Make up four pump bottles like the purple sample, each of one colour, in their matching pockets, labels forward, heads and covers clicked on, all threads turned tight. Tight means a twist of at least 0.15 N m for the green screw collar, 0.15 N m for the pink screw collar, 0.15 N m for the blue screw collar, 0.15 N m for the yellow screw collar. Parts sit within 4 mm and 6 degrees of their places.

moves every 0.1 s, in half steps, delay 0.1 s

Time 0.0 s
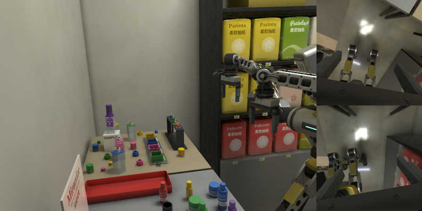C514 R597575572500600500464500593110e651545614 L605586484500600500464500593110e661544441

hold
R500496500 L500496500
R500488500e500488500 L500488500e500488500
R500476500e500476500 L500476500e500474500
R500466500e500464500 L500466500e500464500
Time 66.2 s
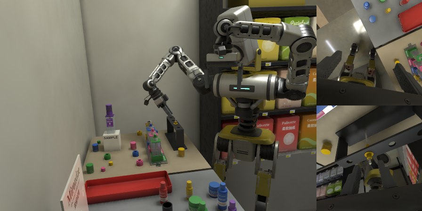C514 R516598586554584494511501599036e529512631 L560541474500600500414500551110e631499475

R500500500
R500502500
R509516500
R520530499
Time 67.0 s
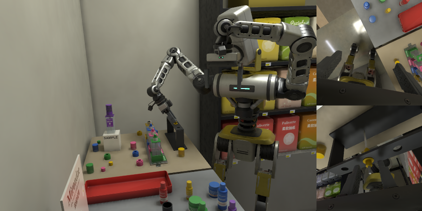C514 R522608585554584494510500599036e526514631 L560541474500600500414500551110e631499475

hold
R501500502
hold
R500500500
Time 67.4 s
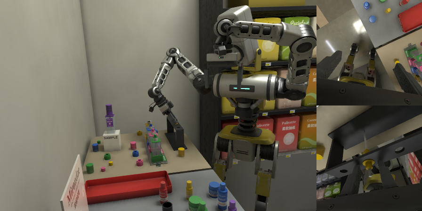C514 R522609585554584494510500599036e525514631 L560541474500600500414500551110e631499475

R500500500500500500473
hold
hold
hold
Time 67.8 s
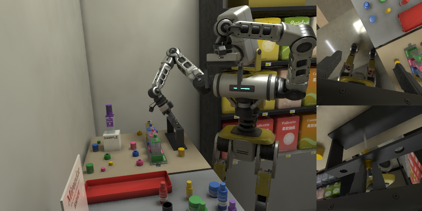C514 R522609585554584494510500599013e525514631 L560541474500600500414500551110e631499475

hold
R500498500500500500496
R500494500
R500474500
R500448500
R500424500
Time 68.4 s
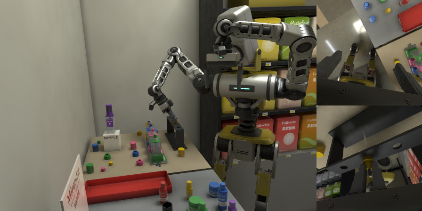C514 R522605585554584494510500599013e527513631 L560541474500600500414500551110e631499475

R500408500e556492521
R499406498e551522537
R497414499e532542540
R486438498e501544529
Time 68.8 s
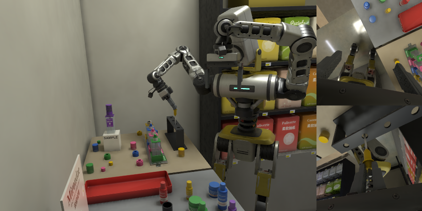C514 R522585585553584494510500599013e539512636 L560541474500600500414500551110e631499475

R465464498499504498500e475536513
R435480500499516498500e463520499
R411488506500528500500
R405490516502532499500
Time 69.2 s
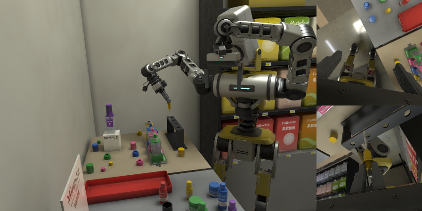C514 R511577585553584489519500598013e536519640 L560541474500600500414500551110e631499475

R404490527500534500500
R407490537501534502500e476492483
R413494545501534502500e477492482
R433506539501534502500
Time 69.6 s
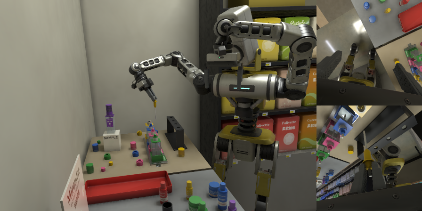C514 R491575592549584476543500590013e529520636 L560541474500600500414500551110e631499475

R455518530500530500500
R477514516501518502500
hold
hold
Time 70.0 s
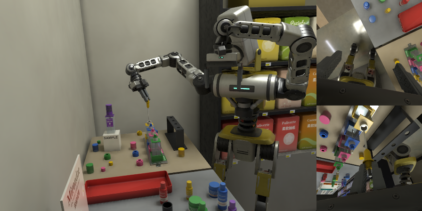C514 R482577597544584468559500581013e526521636 L560541475500600500414500551110e631499475

R500500500
hold
R500512500
R500532500499502498500
R498554501
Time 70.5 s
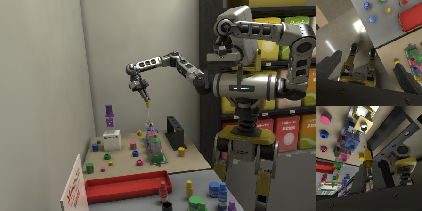C514 R482578597544584468558500581013e526521636 L560541474500600500414500551110e631499475

R498574501
R500580500
R500574500
R500562500
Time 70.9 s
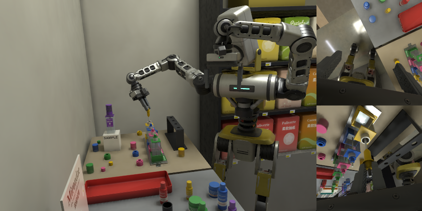C514 R482593597544583467559500581013e523525636 L560541474500600500414500551110e631499475

R500552500
R500542500
R500530500
R500518500
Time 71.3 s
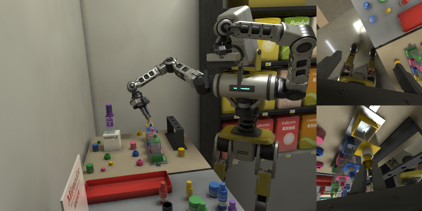C514 R482605597544584468559500581013e520529636 L560541474500600500414500551110e631499475

hold
hold
hold
R500498500500500500540
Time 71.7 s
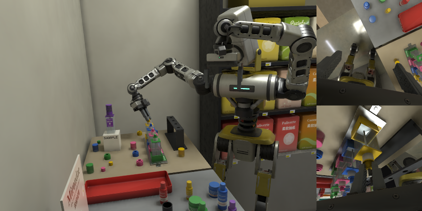C514 R482608597544584468559500581013e519530636 L560541474500600500414500551110e631499475

R500492500500500500540
R500472500501502502527
R501448497502502504500
R502426483505504506500
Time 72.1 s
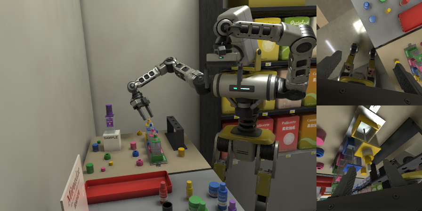C514 R482603597543584468560500580057e521529636 L560541474500600500414500551110e631499475

R502416465509506509500
R499426442508506512500
R491448421507506510500
R478478410509506509500e465488471
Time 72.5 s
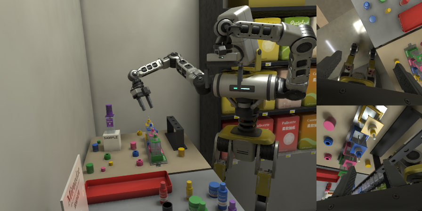C514 R482587587535589471563500578057e526522636 L560541474500600500414500551110e631499475

R466504407510506511500e447498462
R453524414508506512500e438514458
R443538421508508512500
R437548431508508512500
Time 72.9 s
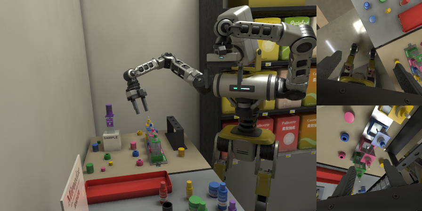C514 R474588568527594477566499575057e515521628 L560541474500600500414500551110e631499475

R433554440508506512500
R428558447508506512500
R427560455510506511500
R435554466509506509500
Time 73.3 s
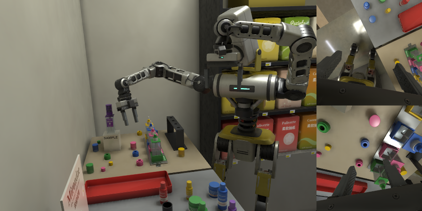C514 R459600554518597483570500571057e500534617 L560541474500600500414500551110e631499476

R444548479507506510500e468644465
R447546485507506510500e483640455
R439552478507506510500e484610430
R428562474512506510500e484574413
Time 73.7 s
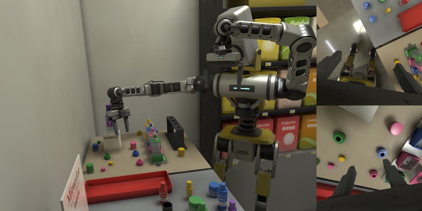C514 R447611549511598487573500568057e492563608 L560541475500600500414500551110e631499475

R425568476512504510500
R425570480513504511500
R437568487513506511500
R452558494513504511500
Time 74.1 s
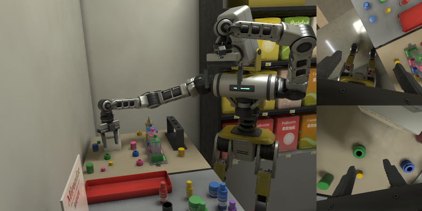C514 R431626544505600495577500564057e489575588 L560541474500600500414500551110e631499475

R470536500509502509500
hold
hold
hold
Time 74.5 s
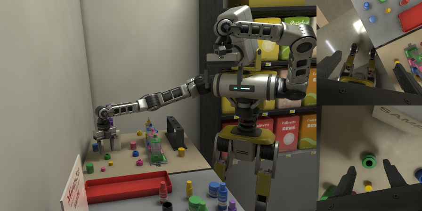C514 R426632544500600500578500563057e489576579 L560541474500600500414500551110e631499475

R498524501
R498546501
R498544501
R499528503
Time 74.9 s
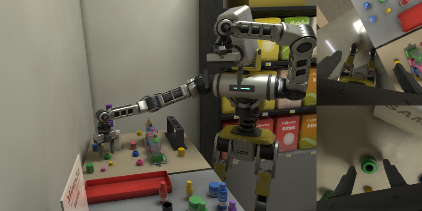C514 R426638544500600500578500563057e489578577 L560541474500600500414500551110e631499475

R500514500
hold
hold
hold
R500500500500500500469
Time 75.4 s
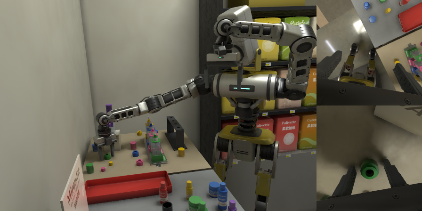C514 R426641544500600500578500563057e490579576 L560541474500600500414500551110e631499475

R500500500
R500498500
hold
hold
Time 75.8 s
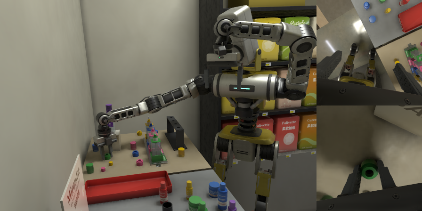C514 R426641544500600500578500563034e490579576 L560541474500600500414500551110e631499475

hold
R503490501500494500500
R507476501500484500500
R520458499500470500500
R541440497500454500500
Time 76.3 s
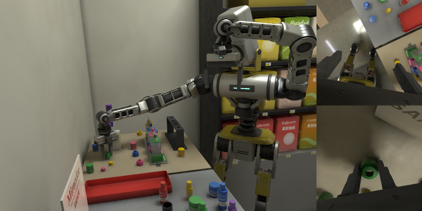C514 R426638544500600500574500567034e490578578 L560541474500600500414500551110e631499475

R560432494500446500500
R571434493499444498500
R574436491499444498500e506478555
R576438490501444497500e505474545
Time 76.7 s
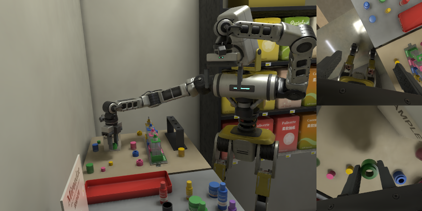C514 R438624543499600500543501590034e490574593 L560541474500600500414500551110e631499475

R576440490501444497500
R577442487499444498500
R580446485499444498500
R582450485501444497500
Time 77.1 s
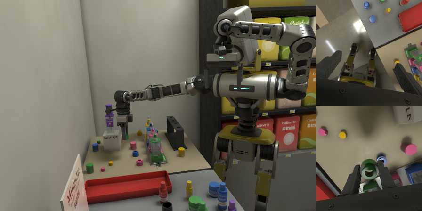C514 R455611541499600500501500600034e491567602 L560541474500600500414500551110e631499475

R581452483499444498500
R585454481499444498500
R586462480499444498500
R589470476499444498500
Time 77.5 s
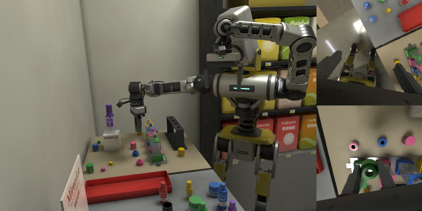C514 R474600537500600500459500591034e491562605 L560541474500600500414500551110e631499475

R578486477499444498500e494510480
R558506481500444500500e495506482
R535512489500456500500
R513506495499480498500
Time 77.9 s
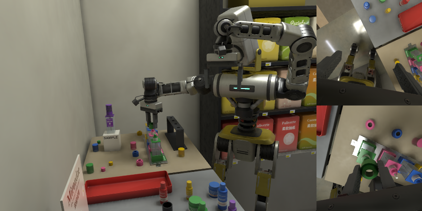C514 R490598533500600500425500566034e490564602 L560541474500600500414500551110e631499475

hold
hold
R499522498
R499542498
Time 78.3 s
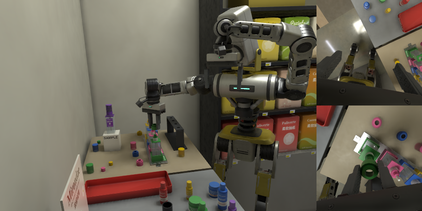C514 R492598533500600500419500559034e490565602 L560541474500600500414500551110e631499475

R500544500
R500536500
R500528500
R498520501
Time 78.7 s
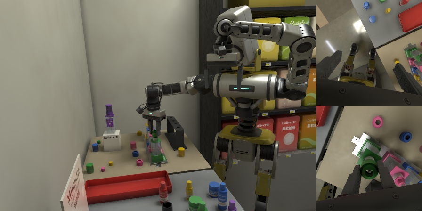C514 R492607532501600500419500559034e491565603 L560541474500600500414500551110e631499475

R500514500
R500510500
R500506500
hold
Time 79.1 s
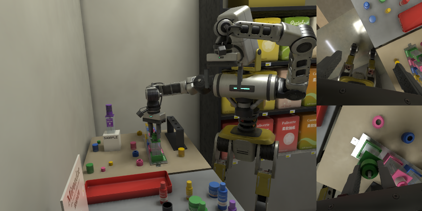C514 R492611532500600500419500559034e491565604 L560541474500600500414500551110e631499475

R500502500
hold
R500502500501504502500
R500502500500524500500
R500502500500548500500
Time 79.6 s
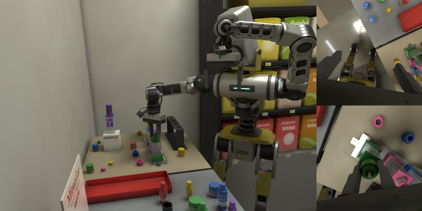C514 R492611532500600500420500560034e491565604 L560541474500600500414500551110e631499475

R500502500500576500500
R500502500500596500500
R500502500500606500500
R500502500500610500500
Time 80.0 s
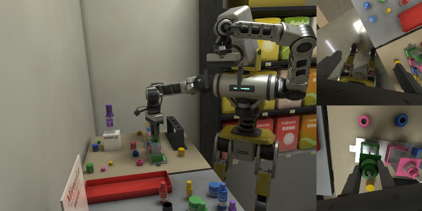C514 R492611532500600500462500592034e491565604 L560541474500600500414500551110e631499475

R500502500500610500500
R502502499500610500500
R501502497500610500500
R499502498500608500500
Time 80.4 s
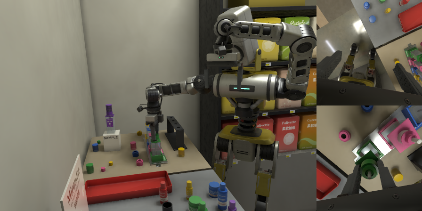C514 R492611533500600500543500590034e491566604 L560541474500600500414500551110e631499475

R499502498497608499500
R500502500498610501500
R500502500500610500500
R499502498500610500500
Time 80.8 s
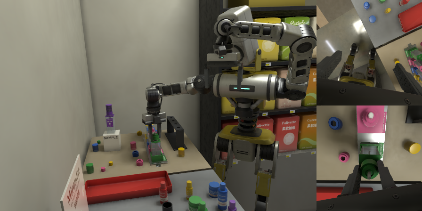C514 R492611533500600500596500529034e491566604 L560541475500600500414500551110e631499475

R499502498500610500500
R499502498500608500500
R499502498500608500500
R499502498498610501500
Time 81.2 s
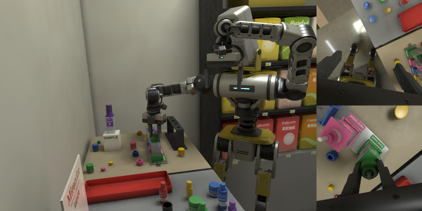C514 R492611532500600500586500449034e491567604 L560541474500600500414500551110e631499475

R499502498498610501500
R499502498500608500500
R499502498500608500500
R499502498500610500500
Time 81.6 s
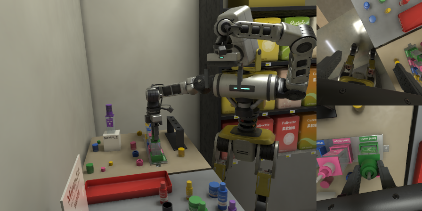C514 R492611532500600500520500402034e492567604 L560541475500600500414500551110e631499475

R499502498500610500500
R500502500498608501500
R500502500498608501500e503508501
R497500499500602500500
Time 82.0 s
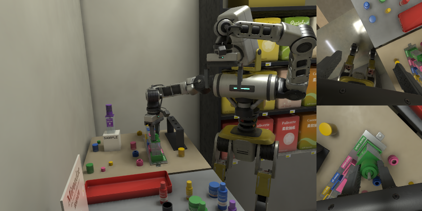C514 R492611532500600500441500419034e492568603 L560541474500600500414500551110e631499475

R497500499500564500500
hold
hold
hold
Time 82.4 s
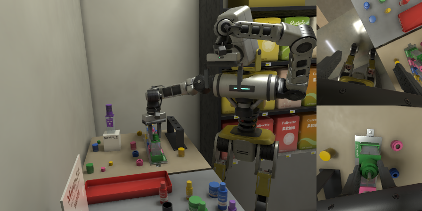C514 R492611532500600500410500456034e492570603 L560541474500600500414500551110e631499475

R500500500500480500510
R500500500500454500508
R500500500498424501500
R500500500498402501500
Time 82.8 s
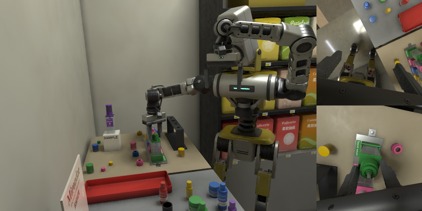C514 R492611532500600500419501442042e492570603 L560541474500600500414500551110e631499475

R500500500501394502500
R500500500500392500500
R500500500500392500500
R500500500500392500500
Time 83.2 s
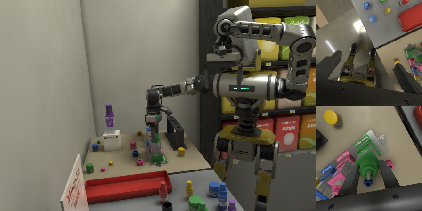C514 R492612532500600500484500401042e492568604 L560541474500600500414500551110e631499475

R500500500500390500500
R500500500500390500500
R500500500500392500500
R500500500500392500500
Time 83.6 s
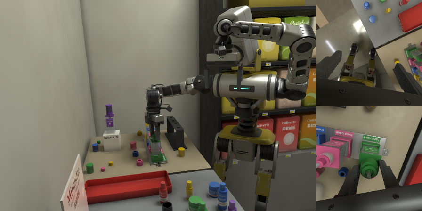C514 R492611532500600500562500421042e492568604 L560541474500600500414500551110e631499475

R500500500500390500500
R500500500500390500500
R500500500499392498500
R500500500499392498500
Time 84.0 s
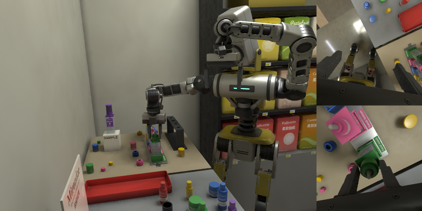C514 R492611532500600500600500493042e491567604 L560541474500600500414500551110e631499475

R500500500500392500500
R500500500498392501500
R500500500500390500500
R500500500500390500500
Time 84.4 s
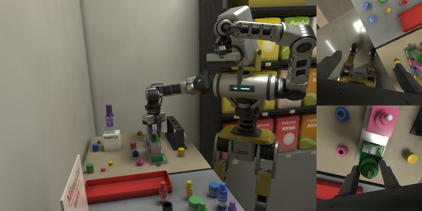C514 R492611532500600500573500569042e491566604 L560541474500600500414500551110e631499475

R499500498500392500500
R500500500500392500500
R500500500500392500500
R500500500500392500500
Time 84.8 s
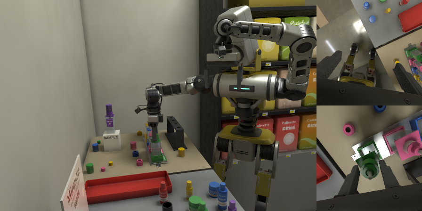C514 R492612532500600500498500600042e491566604 L560541474500600500414500551110e631499475

R500500500500390500500
R500500500500390500500
R500500500500392500500
R500500500500400500500
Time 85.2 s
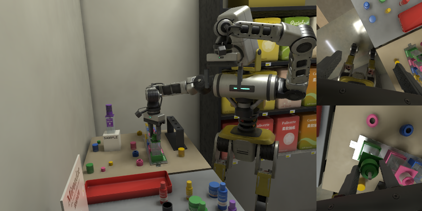C514 R492611532500600500425500566042e491565604 L560541474500600500414500551110e631499475

R500500500500436500500
hold
hold
hold
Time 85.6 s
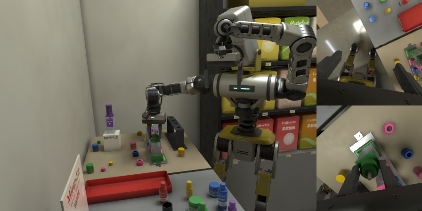C514 R492611532500600500403500522042e491565604 L560541474500600500414500551110e631499475

R500500500500522500484
R500500500500546500500
R500502500500574500500
R500502500500598500500
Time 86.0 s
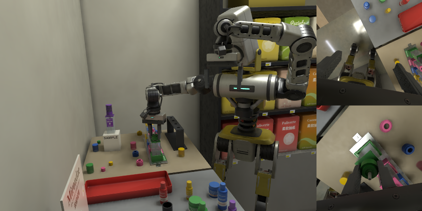C514 R492611532500600500408500539034e491565604 L560541474500600500414500551110e631499475

R500502500500608500500
R500502500500608500500
R500502500500608500500
R500502500500610500500
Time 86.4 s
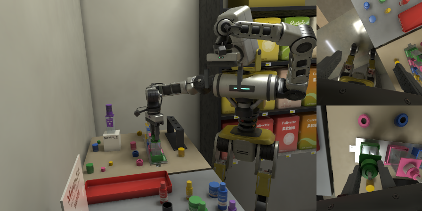C514 R492612532500600500462500592034e491566604 L560541474500600500414500551110e631499475

R500502500500610500500
R500502500500608500500
R499502498500608500500
R499502498500610500500
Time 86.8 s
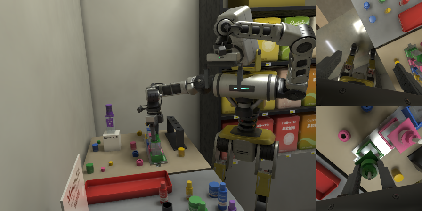C514 R492612533500600500543500590034e491566604 L560541474500600500414500551110e631499475

R499502498500610500500
R499502498498608501500
R499502498498608501500
R499502498498610501500
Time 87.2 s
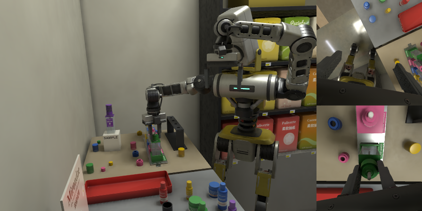C514 R492612532500600500596500529034e491566604 L560541475500600500414500551110e631499475

R499502498500610500500
R499502498500608500500
R499502498498608501500
R499502498498610501500
